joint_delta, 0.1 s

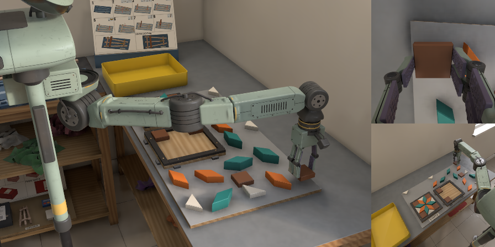R joints 49 99 -96 40 -80 93 78, 835 -337 70, 0 -1 -100, -100 -5 0, 53. Torso joints 618. Base. Camera 88 -1290 886, 31 81 -49, 93 -36 -1

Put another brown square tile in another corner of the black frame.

R571528519666518501601492 B500500500
